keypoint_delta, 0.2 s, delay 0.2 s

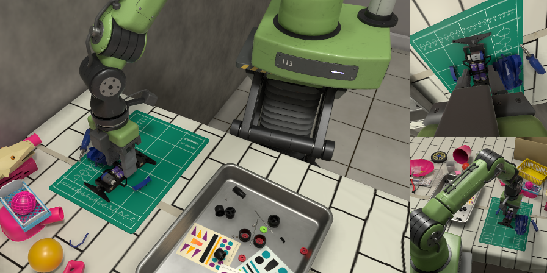R -171 601 551, 0 100 1, -79 0 62, 42. Camera 630, 1 69 73, 100 -1 0

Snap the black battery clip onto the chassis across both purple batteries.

R500500500512499491488499509
